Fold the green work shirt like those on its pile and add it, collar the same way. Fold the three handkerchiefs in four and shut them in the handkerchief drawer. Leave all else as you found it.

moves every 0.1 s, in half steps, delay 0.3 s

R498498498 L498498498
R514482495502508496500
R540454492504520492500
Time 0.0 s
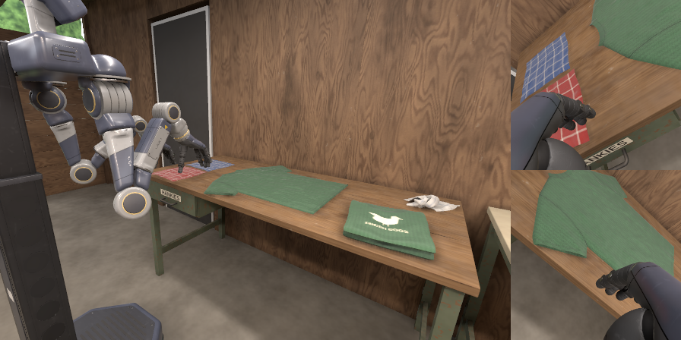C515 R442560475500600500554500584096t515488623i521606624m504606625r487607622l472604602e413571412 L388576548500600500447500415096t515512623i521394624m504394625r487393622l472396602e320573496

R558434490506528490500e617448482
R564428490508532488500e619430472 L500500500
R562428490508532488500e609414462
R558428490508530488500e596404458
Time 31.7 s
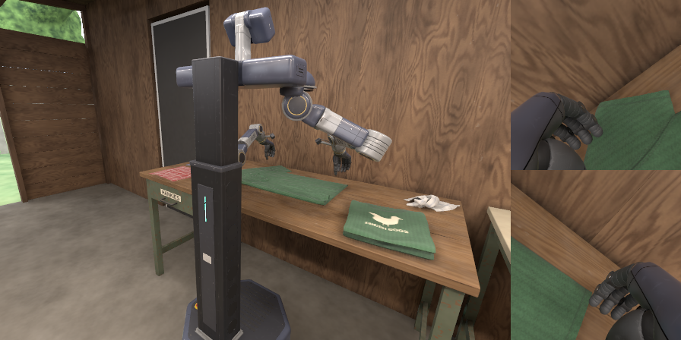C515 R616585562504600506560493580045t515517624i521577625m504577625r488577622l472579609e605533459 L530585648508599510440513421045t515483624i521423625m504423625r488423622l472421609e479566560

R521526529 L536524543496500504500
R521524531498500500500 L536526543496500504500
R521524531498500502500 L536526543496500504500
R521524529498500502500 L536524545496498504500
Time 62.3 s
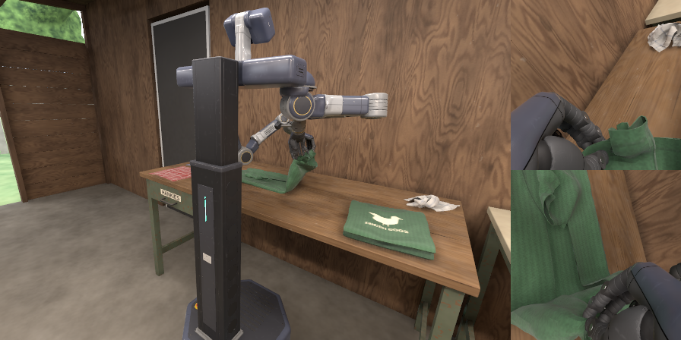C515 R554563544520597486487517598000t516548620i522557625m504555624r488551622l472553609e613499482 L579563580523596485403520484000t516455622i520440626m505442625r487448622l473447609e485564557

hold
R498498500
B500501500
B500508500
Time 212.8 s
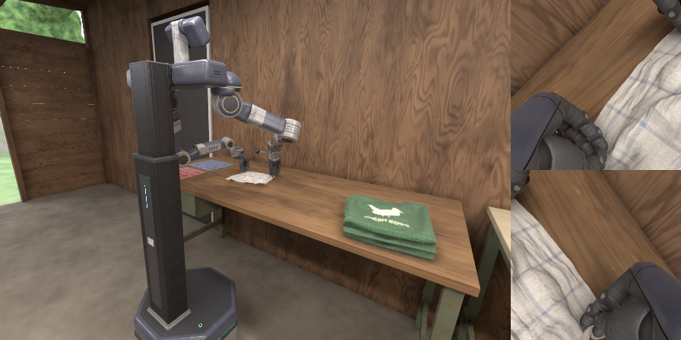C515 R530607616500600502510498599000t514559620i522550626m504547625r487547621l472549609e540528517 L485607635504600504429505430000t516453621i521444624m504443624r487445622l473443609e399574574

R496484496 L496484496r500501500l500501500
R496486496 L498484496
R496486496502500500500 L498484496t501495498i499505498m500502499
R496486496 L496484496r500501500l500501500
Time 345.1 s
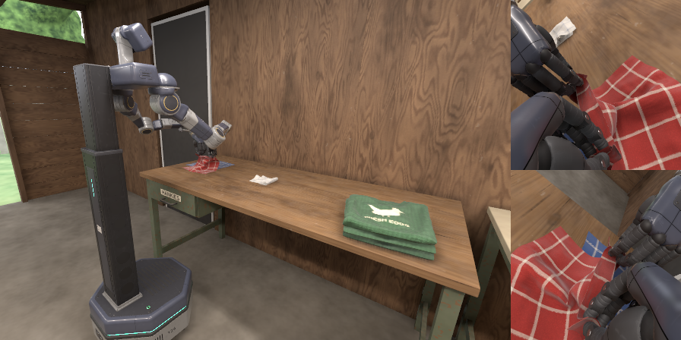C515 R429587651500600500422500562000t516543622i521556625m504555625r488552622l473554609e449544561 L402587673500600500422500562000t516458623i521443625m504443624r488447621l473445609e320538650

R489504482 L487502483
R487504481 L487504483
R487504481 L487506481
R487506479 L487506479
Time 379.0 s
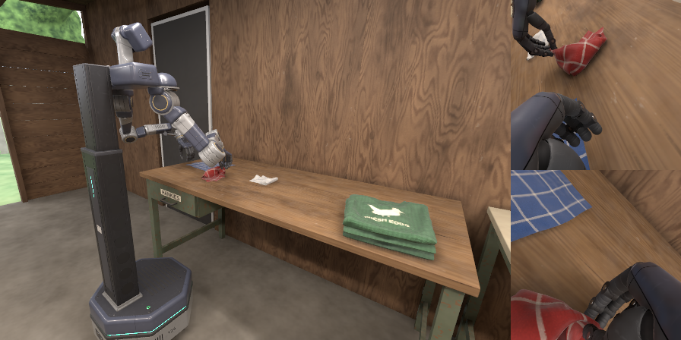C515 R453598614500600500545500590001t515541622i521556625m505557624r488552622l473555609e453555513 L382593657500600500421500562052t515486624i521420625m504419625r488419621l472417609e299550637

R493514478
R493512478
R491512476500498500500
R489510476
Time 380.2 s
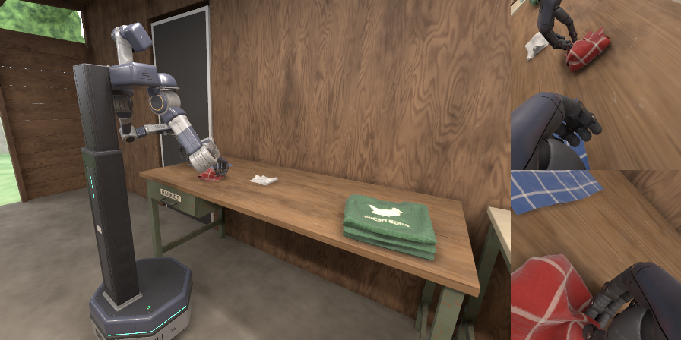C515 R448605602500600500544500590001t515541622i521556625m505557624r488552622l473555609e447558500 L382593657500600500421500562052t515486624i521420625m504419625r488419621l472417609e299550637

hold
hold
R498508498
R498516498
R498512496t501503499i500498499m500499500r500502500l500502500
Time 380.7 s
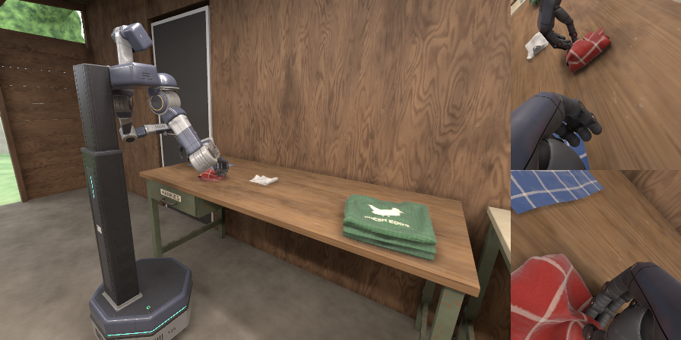C515 R448605603500600500544500590001t515541622i521556625m505557624r488552622l473555609e447558500 L382593657500600500421500562052t515486624i521420625m504419625r488419621l472417609e299550637

R498504496t500496501i500503500m500503500r500507500l500507500
R498502494t500491502i500506501m499505501r500509500l500507500
R498502494t500490502i500506501m499506501r500508500l500508500
R498500494t500491501i500507501m500507501r500507500l500506500
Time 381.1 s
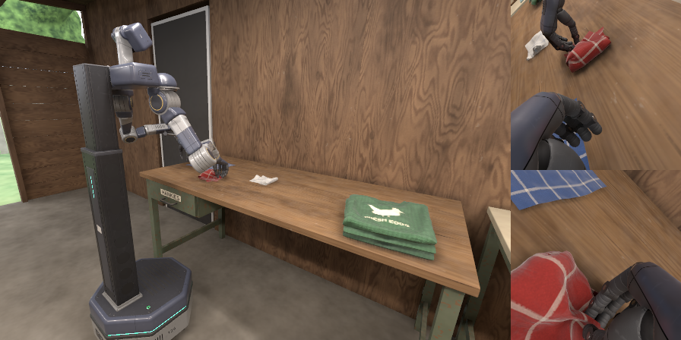C515 R448607602500600500544500590004t515539623i521558625m504558624r488557622l473559609e446558500 L382593657500600500421500562052t515486624i521420625m504419625r488419621l472417609e299550637

R496500494t500495500i500507500m500506500r500504500
R496502494t500496500i500509500m500507500r500504500l500504500
R496502494t500497500i500508500m500506500r500503500l500504500
R498500494t500496500i500508500m500506500r500504500l500504500
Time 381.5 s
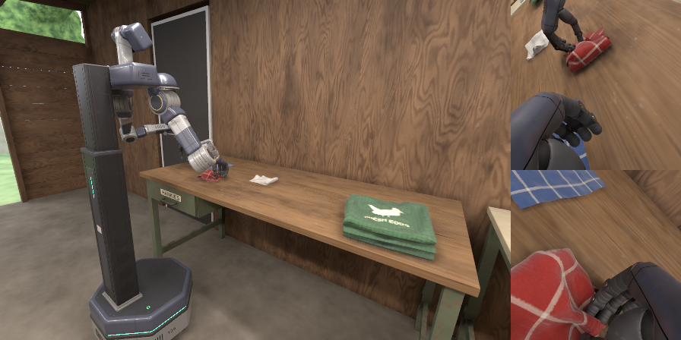C515 R448607601500600500544500590020t515529624i521564625m504565625r488565622l472566609e446558499 L382593657500600500421500562052t515486624i521420625m504419625r488419621l472417609e299550637

R498500494t500495500i500509500m500506500r500505500l500505500
R498500494i500507501m500505500
R498500494t500496500i500507501m500505500r500504500l500504500
R496500494
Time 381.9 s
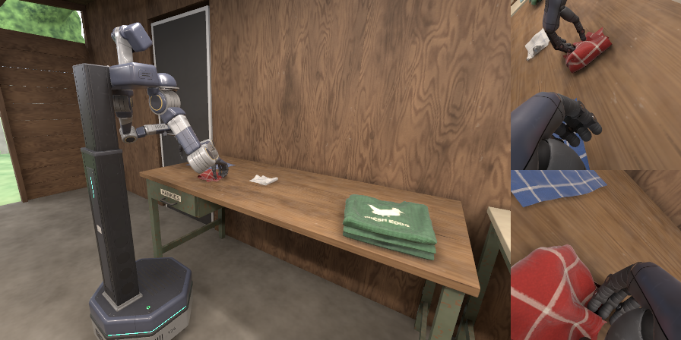C515 R447607600500600500544500590032t515525624i521572625m504572625r488569622l472571609e446558498 L382593657500600500421500562052t515486624i521420625m504419625r488419621l472417609e299550637

R496500494t500496500i500505500r500504500l500504500
R498500494m500499500
R498502494t500496500i500504500m500500501r500504500l500504500
hold
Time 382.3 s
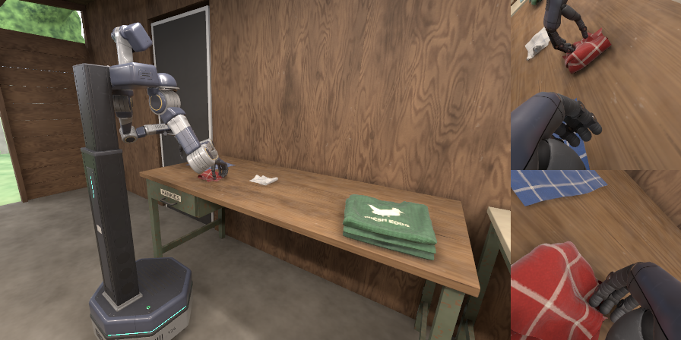C515 R447607599500600500544500590042t515521624i521578625m504577625r488574622l472576609e445558497 L382593657500600500421500562052t515486624i521420625m504419625r488419621l472417609e299550637

R496500494t500496500i500504500m500503500r500504500l500504500
hold
R498502494t500496500i500505500m500504499r500504500l500504500
R496500494i500503500
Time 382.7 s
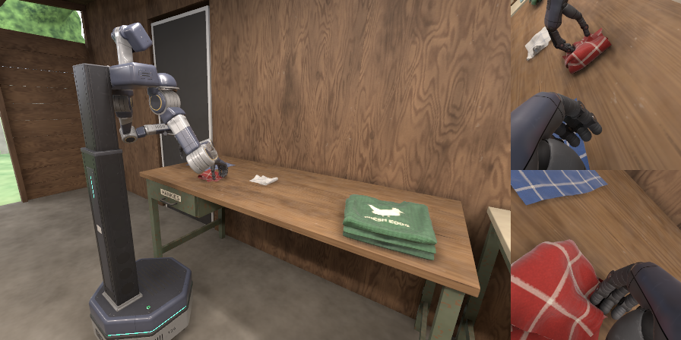C515 R446607598500600500544499590048t515517624i521581625m504578626r488578622l472580609e445558496 L382593657500600500421500562052t515486624i521420625m504419625r488419621l472417609e299550637

R496500494t501495500i500505500m501505500r500504500l500504500
R498500494i500503500
R498500494m500501500
hold
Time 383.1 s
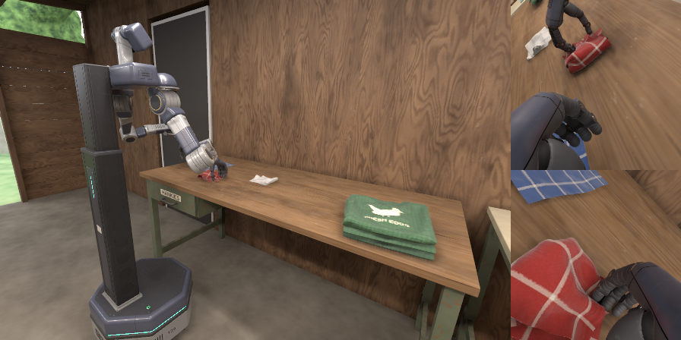C515 R446607597500600500544500590058t515512624i521586625m504584625r488583622l472586609e445558495 L382593657500600500421500562052t515486624i521420625m504419625r488419621l472417609e299550637

R498498498i500499500
R498490498m500499501
R498480498i501498501
R498468498i500497500m500499500
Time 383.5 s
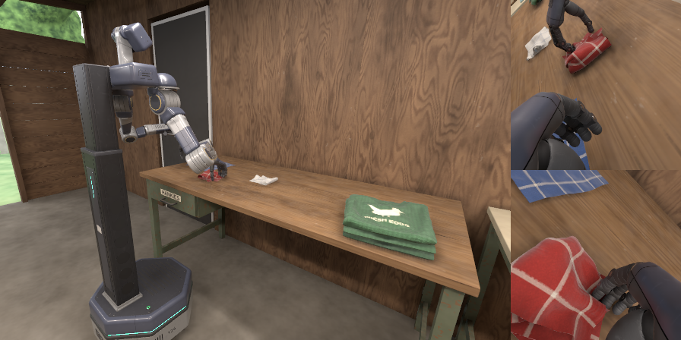C515 R446607597500600500544500590061t515510624i521587625m504584625r488584622l472586609e445557495 L382593657500600500421500562052t515486624i521420625m504419625r488419621l472417609e299550637

R500456500
R500444500
R500440498
R498462498
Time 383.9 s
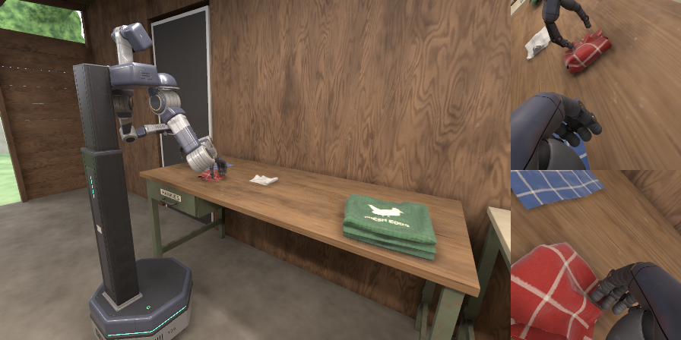C515 R445600597500600500544500590058t515510624i521583625m504583625r488584622l472586609e446556495 L382593657500600500421500562052t515486624i521420625m504419625r488419621l472417609e299550637

R498488498
hold
hold
hold
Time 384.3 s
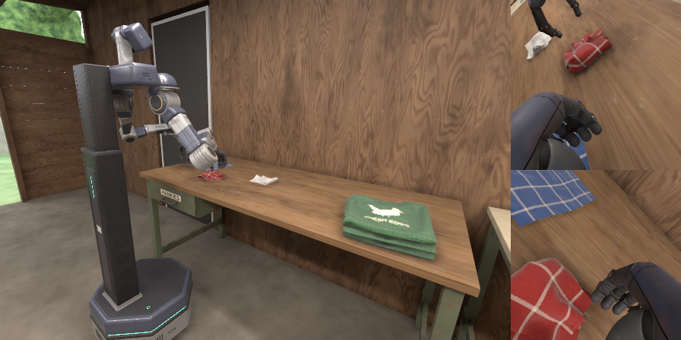C515 R446592597500600500544500590058t515510624i521583625m504583625r488584622l472586609e448555497 L382593657500600500421500562052t515486624i521420625m504419625r488419621l472417609e299550637

hold
hold
R500500498
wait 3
R489494520500486500500t500501500i500499500m500499500r500499500l500498500 L500500508i500501500m500501500r500501500l500501500
R479490539500472500500m500500501r500498500 L501500520t500499500m500500501r500502500l500502500
R476490547500468500500t500505500i500497500m500499500l500498500e540480546 L503498524t500495500i500503500m500501500
R476490545500468500500t500503500m500498500r500498500l500498500 L503498524t500498500m500503500r500502500l500502500
R476488545500468500500t500504500i500498500 L503500522t500497500m500502500
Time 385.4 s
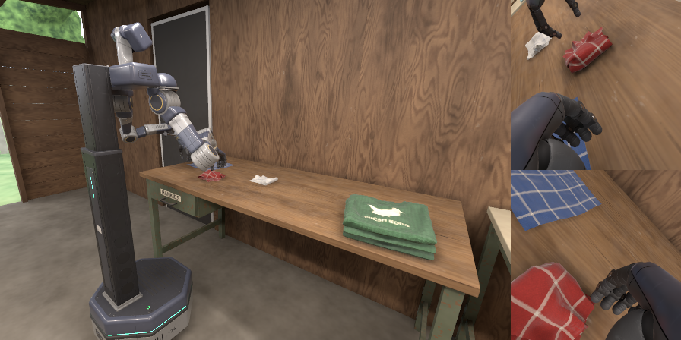C515 R443591601500600500534500594057t515510624i521583625m504583625r488583622l472585609e451554501 L383593659500600500421500562051t515486624i521420626m504420625r488420621l472418610e300550638

R474488543502468500500t500501500i500499500m500497500r500498500l500498500 L501500522t500499500i500501500m500503500r500502500l500502500
R474488545502468500500t500504500i500498500m500499500l500499500 L501498522t500497500i500502500m500501500
R476490545500468500500t499501500m500498500r500498500l500499500 L501498522t500499500m500502500r500502500l500502500
R476490545500468500500t500504500i500498500 L503500522t500497500i500503500e511484516
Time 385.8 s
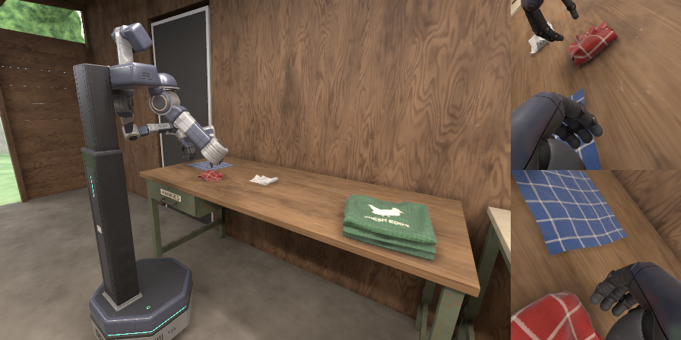C515 R438589613500600500507500600051t516514624i521580625m504580625r488581622l472582609e459549511 L384593665500600500421500562045t515483624i521423626m504423625r488422621l472421609e302548641

R476492543502468500500t499500500m500498500r500498500l500499500 L503500522t499500500i500501500
R474500543502468500500e514474553 L501502520m500501500
R474510543502468500500t500499500l500498500 L501504518t500501500i500499500
R476516545502470500500i500499500m500499500r500499500 L501506518
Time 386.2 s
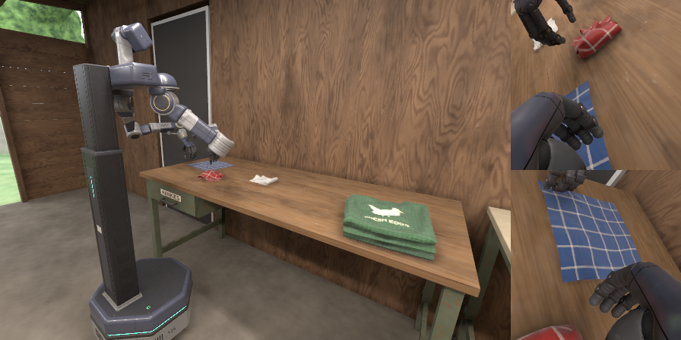C515 R433587622500600499485501599046t515517624i521578625m504579625r488579622l472581609e464544523 L384593670500600500421500562041t515481624i521426626m504424625r488424621l472422609e305545644

R476518543500470502500i501500500r500499500 L501506516
R476518543500470502500t500505500i500498500m500499500 L501506516
R476516543502470500500t500501500m500499500r500499500l500499500 L501504516
R476516543502470500500t500504500i500498500m500498500r500499500 L501504516
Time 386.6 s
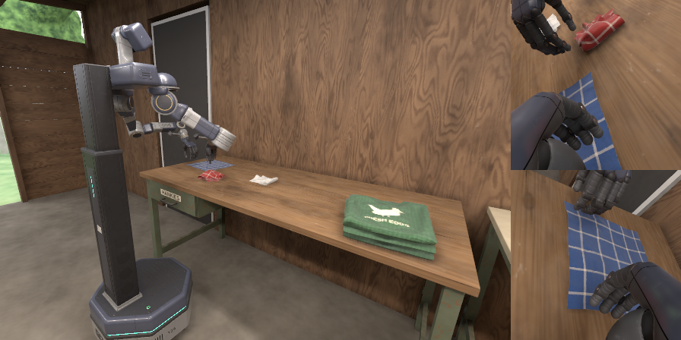C515 R427591634500600499459501591046t515516624i521577625m504577625r488578622l472579609e465540536 L385595675500600500421500562042t515481624i521425626m504425625r488424621l472422609e307543645

R476516543502468500500t499500500i500500501m500499500r500498500 L501504516
R476516543502468500500t500499500i500499500m500499500 L501506516
R478516541502472500500 L501506514
R485510523500484500500 L502502508
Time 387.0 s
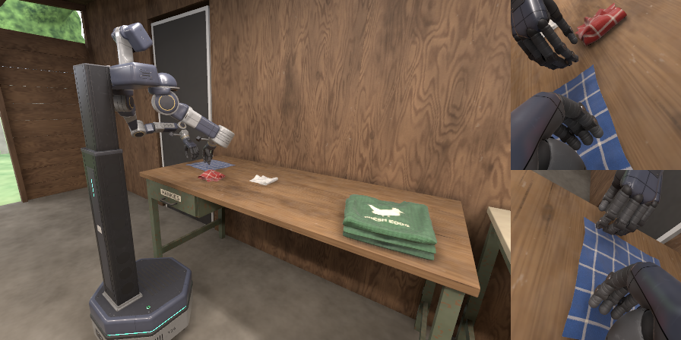C515 R423595643500600500441500581041t515520624i521576625m504576625r488577622l472579609e461539549 L385596678500600500421500562042t515481624i521425626m504425625r488424621l472422609e310542647

R494502506500494498500e495492516
hold
R502496496502500500500
hold
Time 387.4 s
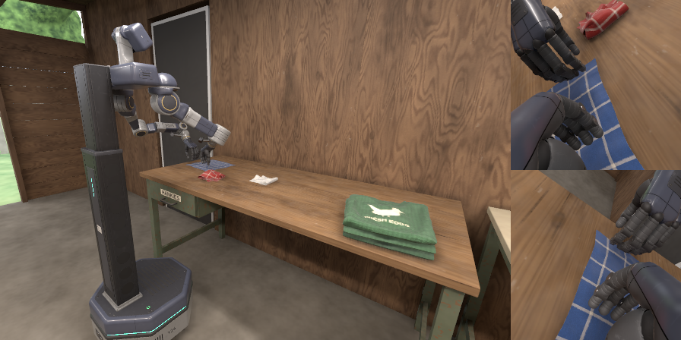C515 R419597649500600499431500572042t515518624i521575625m504575625r488576622l472579609e457538557 L386597681500600500421500562042t515481624i521425626m504425625r488424621l472422609e312541648

R500500496
R498502496 L500502496
R498514498 L500514494
R500526498 L500526492
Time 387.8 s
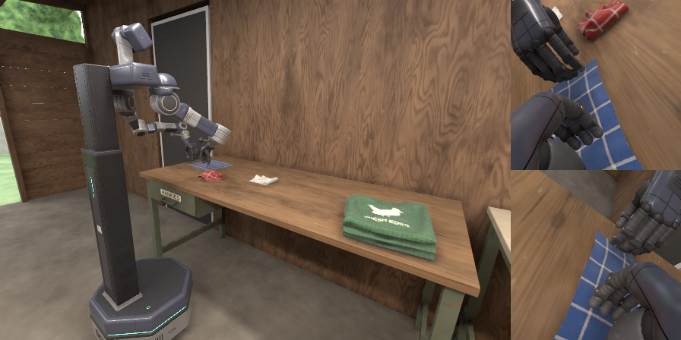C515 R420597649500600500431500572042t515518624i521575625m504575625r488576622l472579609e457538557 L386597681500600500421500562042t515481624i521425626m504425625r488424621l472422609e312541648

R500532498 L502532490
R500534498 L502532492
R500528498 L500528494
R500520498 L500522496
